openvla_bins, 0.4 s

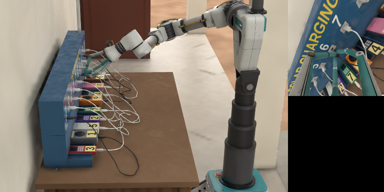R -288 -113 2348, -80 55 22, 60 73 34, 6, tips 0 -5 195, 11 2 197, -12 3 197. Base. Camera 1052, 0 -91 -40

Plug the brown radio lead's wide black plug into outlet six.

120 128 127 128 128 128 0 128 128 128 128 128 128 128 128 128 128 128 128
